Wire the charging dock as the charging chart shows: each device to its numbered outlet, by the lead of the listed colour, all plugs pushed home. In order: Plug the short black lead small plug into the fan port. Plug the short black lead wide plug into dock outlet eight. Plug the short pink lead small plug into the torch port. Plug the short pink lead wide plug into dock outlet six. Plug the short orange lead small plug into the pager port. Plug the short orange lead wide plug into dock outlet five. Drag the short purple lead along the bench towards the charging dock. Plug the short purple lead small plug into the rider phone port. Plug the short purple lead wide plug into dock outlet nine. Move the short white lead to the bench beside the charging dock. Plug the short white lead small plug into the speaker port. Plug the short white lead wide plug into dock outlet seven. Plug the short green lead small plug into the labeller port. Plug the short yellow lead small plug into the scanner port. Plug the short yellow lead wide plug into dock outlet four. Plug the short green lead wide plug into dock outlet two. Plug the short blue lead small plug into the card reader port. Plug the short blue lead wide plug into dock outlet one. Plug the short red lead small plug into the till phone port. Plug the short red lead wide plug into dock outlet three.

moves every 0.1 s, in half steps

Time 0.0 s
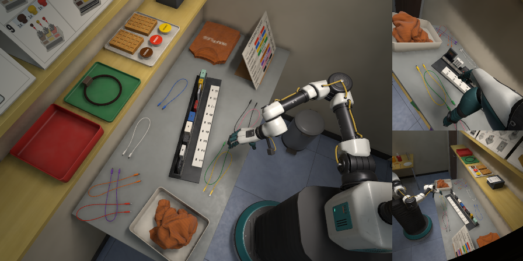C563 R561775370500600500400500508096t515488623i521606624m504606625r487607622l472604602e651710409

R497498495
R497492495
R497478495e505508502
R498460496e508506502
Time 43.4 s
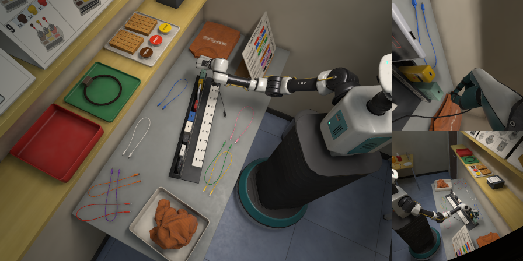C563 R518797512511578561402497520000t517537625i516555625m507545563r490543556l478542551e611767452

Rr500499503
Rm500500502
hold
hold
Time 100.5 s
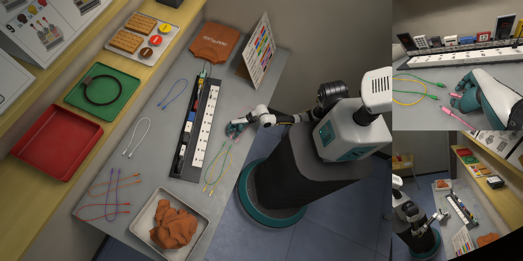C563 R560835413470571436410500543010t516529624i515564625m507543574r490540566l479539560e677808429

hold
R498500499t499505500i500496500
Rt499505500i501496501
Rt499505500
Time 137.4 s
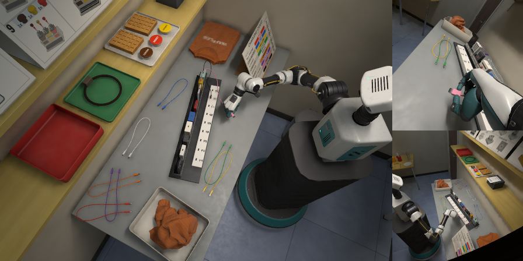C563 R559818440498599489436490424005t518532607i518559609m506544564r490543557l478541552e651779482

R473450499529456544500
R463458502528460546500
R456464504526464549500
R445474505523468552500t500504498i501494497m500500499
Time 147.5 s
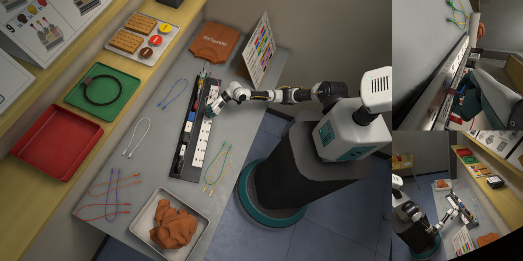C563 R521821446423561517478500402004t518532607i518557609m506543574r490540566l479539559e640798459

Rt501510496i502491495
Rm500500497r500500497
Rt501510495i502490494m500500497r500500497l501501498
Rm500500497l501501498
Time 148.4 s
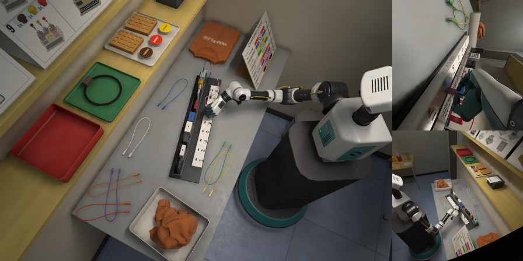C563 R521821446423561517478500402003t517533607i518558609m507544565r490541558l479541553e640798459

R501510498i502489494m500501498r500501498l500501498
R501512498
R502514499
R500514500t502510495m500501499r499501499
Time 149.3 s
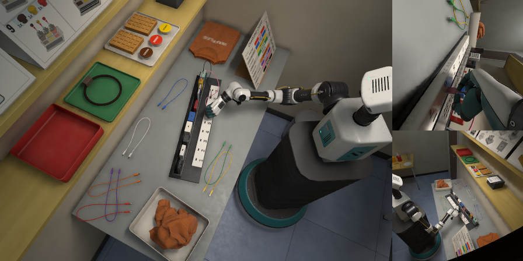C563 R521821446423561517478500402000t518535606i519555607m507545563r490542556l478542551e640798458

R502496499t501509496i502491496r500501499
R502494499
R503494497
Rt501510495i501492495
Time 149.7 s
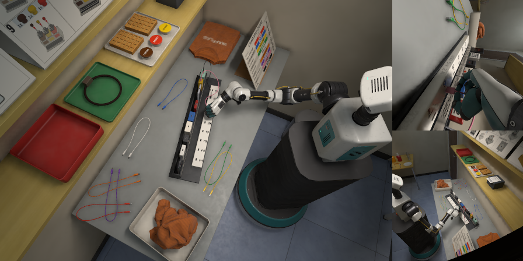C563 R521821446423561517478500402000t518538605i521551606m507545563r490543556l478542551e640798459

Ri500493496
hold
Ri497494497
hold
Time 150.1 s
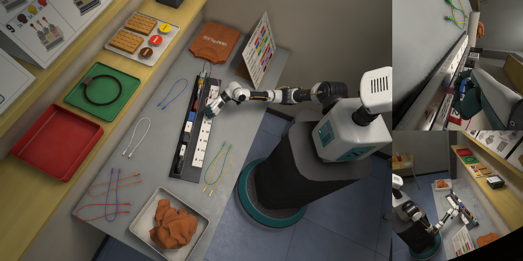C563 R520820446423561517478499403000t519539605i523551607m507545563r490543556l478542551e639798458

R509502502501498498500
Rt499508496i498492496
hold
hold
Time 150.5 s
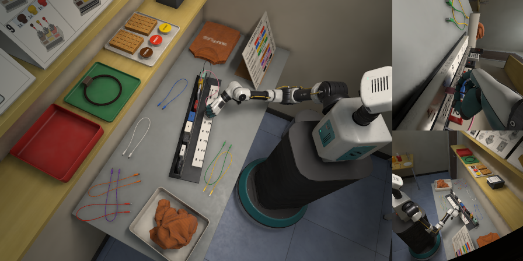C563 R521820446423561517478500402000t519539605i521550607m507545563r490543556l478542551e640798459

Rt500509495i500492495
hold
Rt500507497i500494496m500499501r500500501l500500501
Rt500498501i499505500m500498503r500499504l501499503
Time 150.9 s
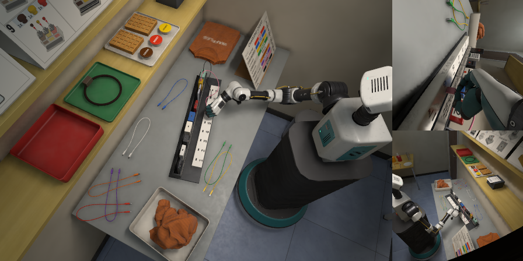C563 R521821446423562517479500402000t517540606i520550607m507545563r490543556l478542551e640798459

Rt500489502i498516501m500498508r500498509l501498507
Rt499485501i497519501m500499509r500499506l500498505
Rt500485501i498518500m500500508l500499503
Rt500490501i499508500m499501507r500500502l500500502
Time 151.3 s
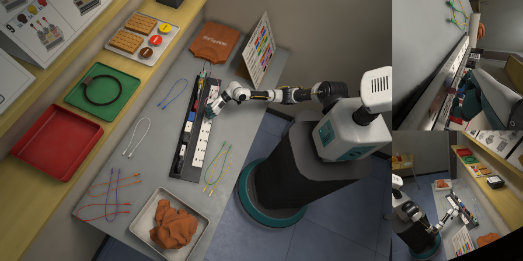C563 R521821446423562517479500402017t517525607i517570608m507543573r490541563l478539557e640798459

Rt500497500i500502500
Rt500500499r500500502
Rr500500501l500500501
R499496498r500499501
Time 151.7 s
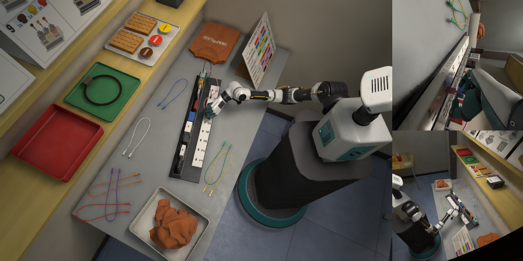C563 R521821446423562517479500402019t517523606i517571608m506544576r490541565l478540559e640798459

R499494498
hold
Rm501500500
Rm501500499
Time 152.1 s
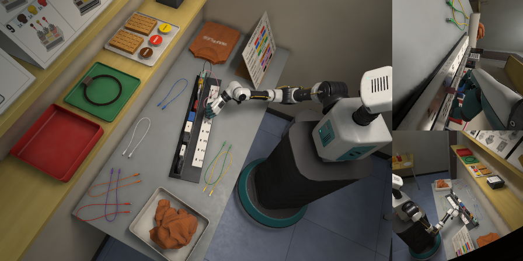C563 R521820446423562517479500402019t517524606i517570608m506544576r490540566l478539559e640797459

hold
hold
hold
R531476491500500494500m500500499
R558452485501498489500
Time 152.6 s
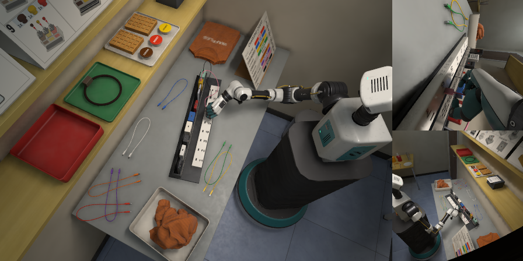C563 R524818445425563517479501402019t517524606i517570608m507544575r490540566l478539559e641797460

R574420483504498491500m499500499
R568402485507500494500
R554400485508502498500
R538410487508502500500
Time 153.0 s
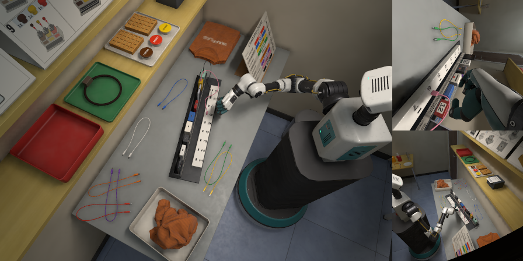C563 R536800443427565520478505403019t517524606i517570608m506544574r490540566l478539559e648788474

R518446491
R505474494
hold
hold
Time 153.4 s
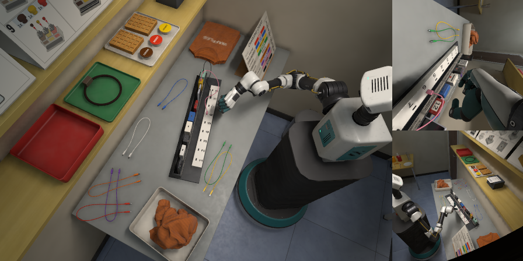C563 R538795442427565521478507403019t517524606i517570608m506544574r490540566l478539559e649784478

hold
Rt500500501i499501502
Rt501495509i498508511
Rt502482517i498521517
Rt499471516i499528513
Rt500471508i501522505
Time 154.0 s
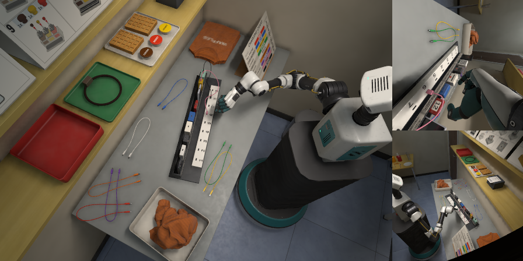C563 R538795442427565521478507403045t518507623i515591624m506544574r490540566l478539559e649784478

R501498498t498481501i501512500
Rt498491498i500507499
Rt498497499
hold
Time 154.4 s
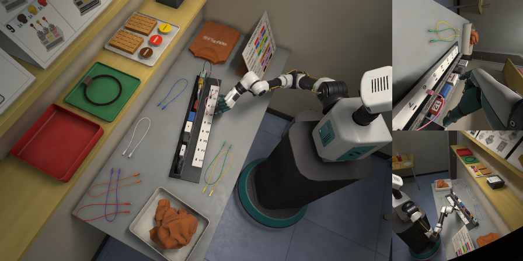C563 R538795442427565521478507403072t516488623i515606624m506544574r490540566l478539559e649784478

hold
R497460497504500491500t500515502i500488502
R497420497508502483500
R497386497509502481500i500487501
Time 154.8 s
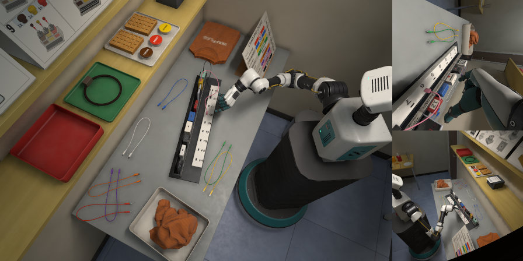C563 R538789442430568523478510403058t515497624i515596626m506544574r490540566l478539559e643782478

R499382496508502483500t500506500i500489500
R499388496i500489500
R499406496t499501498i500489500
R501442498502500499500t500508499i500489500
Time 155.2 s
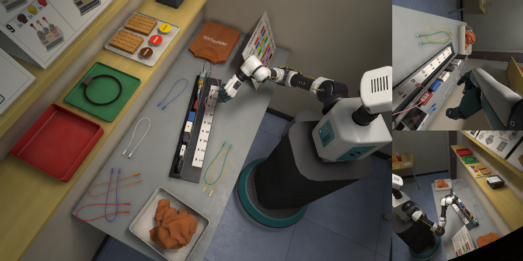C563 R538768442436572526478515404044t515504625i515583626m506544574r490540566l478539559e628776478

R501474498t500510500i500489500
Rt500511500i500488500
Rt500511500i500494500
Rt500509500i500494500
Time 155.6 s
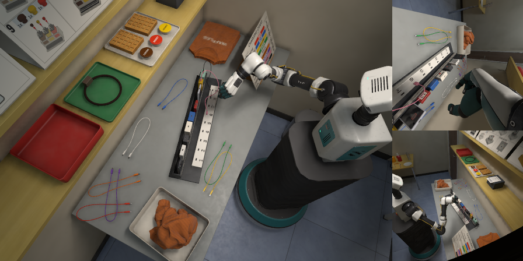C563 R538765442436572526478516404026t515516625i515570626m506543574r490540566l478539559e626775478

Rt500510500
Rt500501500i500494499l501500500
Rt501506498i501490497m500500498r500500498l501500499
Rt500503499i500497499m501500500r500500501l501500500 B503503503
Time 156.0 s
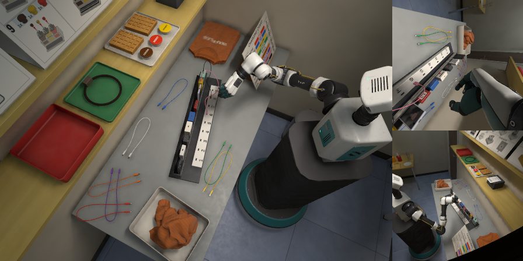C563 R538765442436572526478515404016t515523624i516564625m506543573r490540565l479539559e626775477

Rt501510498i501494498m500500499r500500499l500500499 B512510510
Rt501513497i501491497m500500497r500500497l500500497 B522518519
Rt499499501i499505501m500500501r500500501l500500501 B527522523
Rt499495502r500500502 B523520521
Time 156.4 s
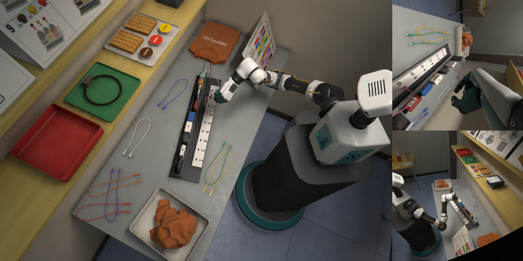C563 R529765431434572523483515403001t516534622i517557622m506543571r490540564l479539557e614776468

Rm500500502r500500502l500500502 B513512512
Rm500500501r500500501l500500501
B501500500
R513494512 B501500501
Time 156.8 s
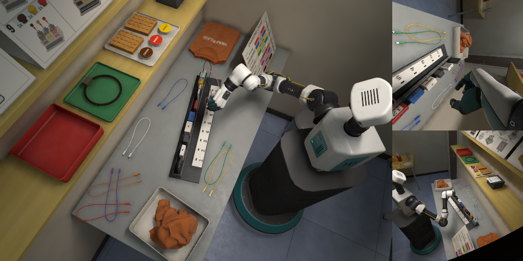C563 R524765424434572522485516402013t515527625i515567625m506543574r490540566l478539560e611773467

B502501502
B503503503
B505504504
B506505505
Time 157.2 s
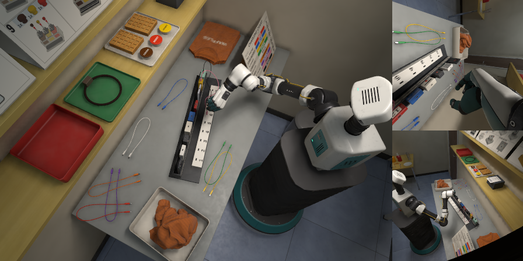C563 R522765422434572521486516402014t515527625i515567625m506543574r490540566l478539560e607775463

B506505505
B506505505
B507505506
B508506507
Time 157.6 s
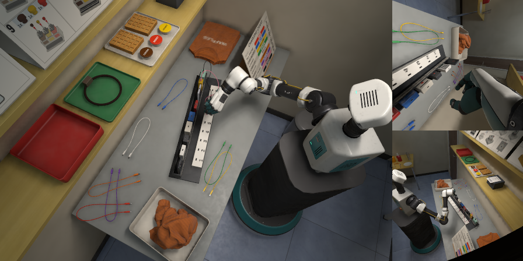C563 R519765418434572520487515402014t515527625i515567625m506543574r490540566l478539560e604775460

B508507507
B508507507
B508507507
B509507508
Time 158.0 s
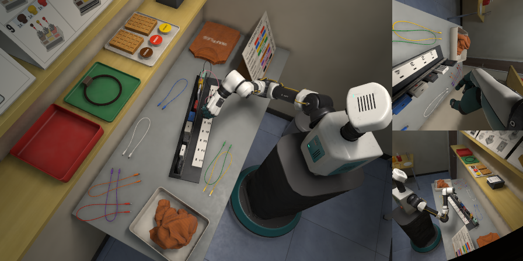C563 R514765411433572519489516402014t515527625i515567625m506543574r490540566l478539560e599775456

B509507508
B509507508
B509508508
B508508507
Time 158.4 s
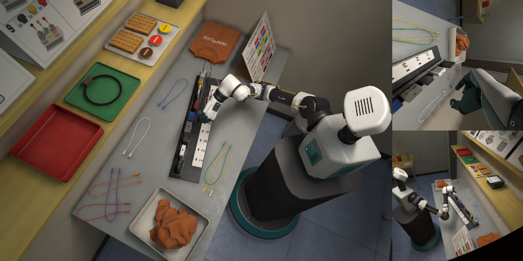C563 R510765405433572517491515402014t515527625i515567625m506543574r490540566l478539560e593775451

B508507507
B508506507
B508506507
B507506506
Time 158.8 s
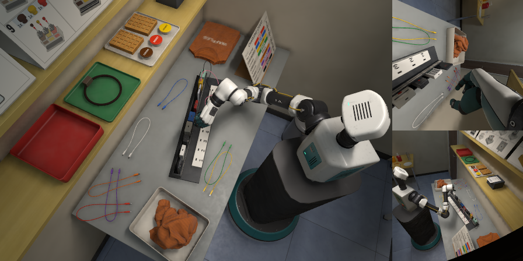C563 R506765399432572516493515401014t515527625i515567625m506543574r490540566l478539560e589775447

B507506506
B506505505
B505504505
B504504504
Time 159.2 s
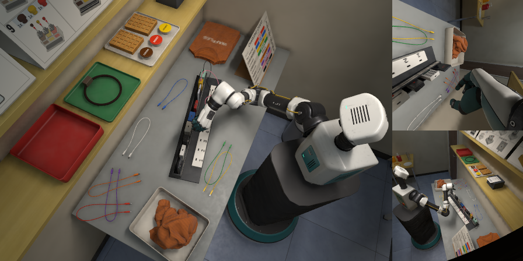C563 R504765394432572515495516401014t515527625i515567625m506543574r490540566l478539560e585775443

B504503503
B503502502
B502502502
hold
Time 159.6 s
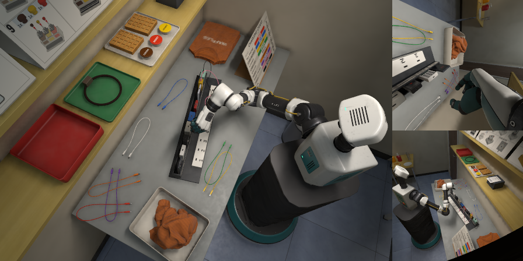C563 R502765392432572514496515401014t515527625i515567625m506543574r490540566l478539560e584775442

hold
hold
B501500501
hold
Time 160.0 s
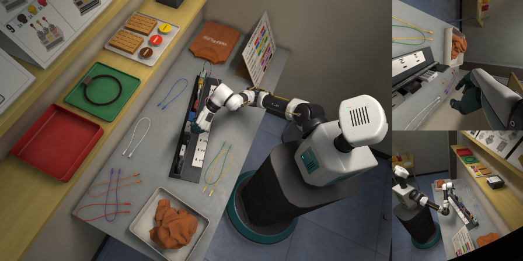C563 R502765391432572514496515401014t515527625i515567625m506543574r490540566l478539560e583775441

B502501501
hold
B502502502
hold
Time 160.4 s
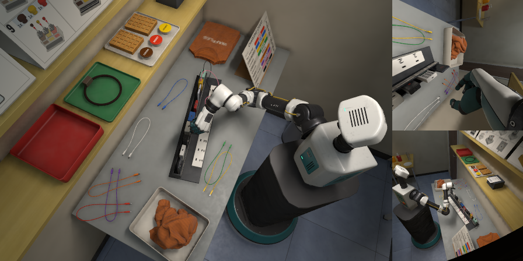C563 R501765390432572514496516401014t515527625i515567625m506543574r490540566l478539560e582775440

B502502502
B503502502
B503502502
B503502503
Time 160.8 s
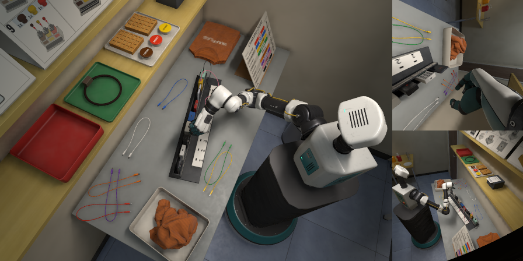C563 R500765388432572514497515401014t515527625i515567625m506543574r490540566l478539560e581775439

B503503503
B503503503
B503503503
B504503503
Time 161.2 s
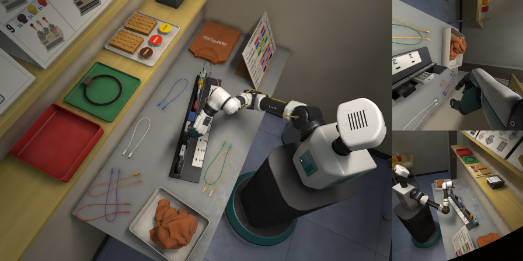C563 R499765386432572513497516401014t515527625i515567625m506543574r490540566l478539560e579775437

B504503503
B504503504
B504503504
B505504504
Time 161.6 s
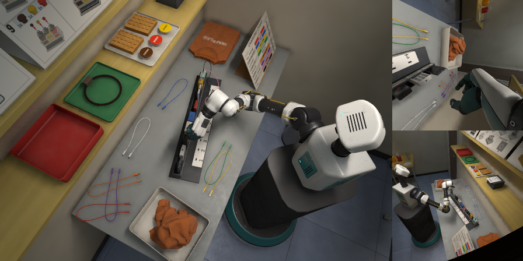C563 R497765383432572512499515401014t515527625i515567625m506543574r490540566l478539560e577775435

B505504503
B504504504
B504503504
B504503504
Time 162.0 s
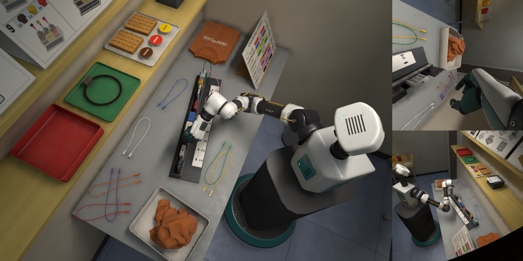C563 R495765379432572512500516401014t515527625i515567625m506543574r490540566l478539560e575775432

B505504504
B505504504
B505504504
B504503504
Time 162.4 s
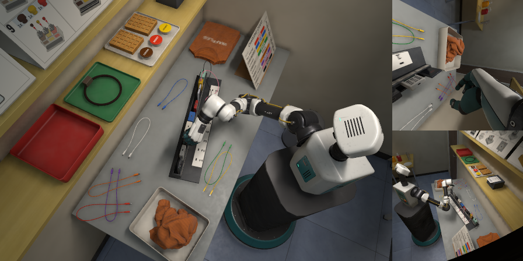C563 R494765375431572511501516401014t515527625i515567625m506543574r490540566l478539560e572775430

B504504504
B504503503
B504503503
B504503503
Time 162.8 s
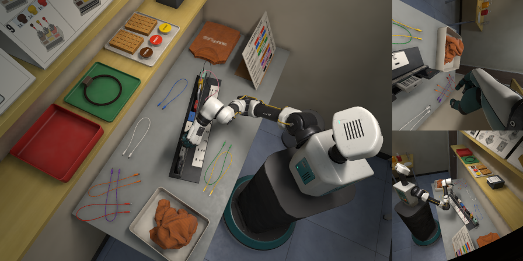C563 R492765372431572510502515401014t515527625i515567625m506543574r490540566l478539560e570775427

B504504504
B504503503
B503503503
B503502503
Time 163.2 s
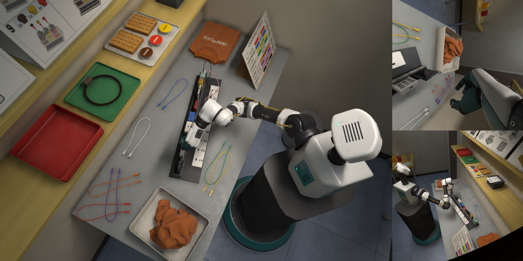C563 R491765369431572510503516401014t515527625i515567625m506543574r490540566l478539560e568775425

B503502503
B503502502
B502503502
B502502502
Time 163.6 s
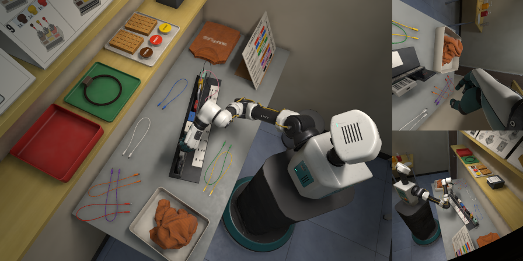C563 R489765367431572509503515401014t515527625i515567625m506543574r490540566l478539560e567775423

B502502502
hold
B501501501
B501501501
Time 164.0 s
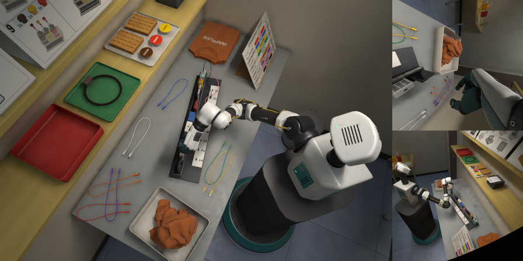C563 R489765366431572509504515401014t515527625i515567625m506543574r490540566l478539560e566775422

hold
hold
hold
B501500501
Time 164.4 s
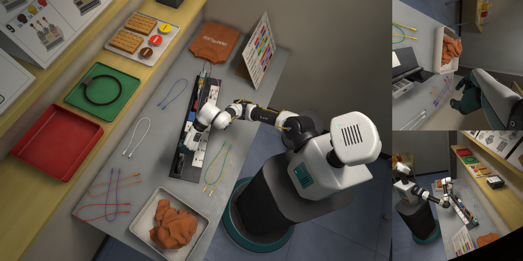C563 R489765365431572509504516401014t515527625i515567625m506543574r490540566l478539560e566775422

B503501502
B504503503
B505504504
B505505505
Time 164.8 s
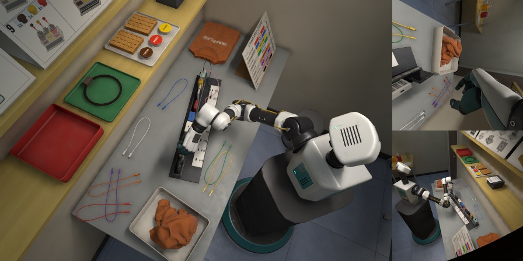C563 R488765363431572508505515401014t515527625i515567625m506543574r490540566l478539560e564775420

B506505506
B507506506
B508506507
B509507507
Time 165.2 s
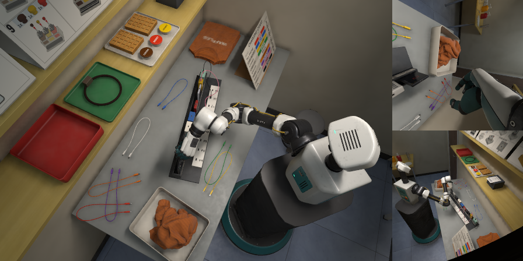C563 R485765357431572507506515401014t515527625i515567625m506543574r490540566l478539560e560775416

B509507507
B508507507
B508507507
B507506507
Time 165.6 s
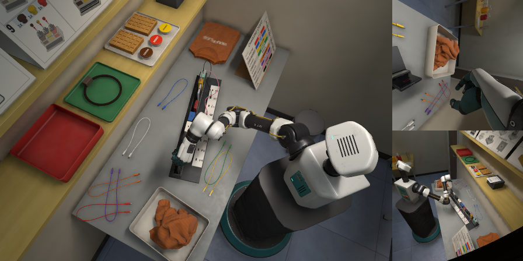C563 R482765351431572506508516402014t515527625i515567625m506543574r490540566l478539560e556775411

B507506506
B505505505
B505504504
B503502503
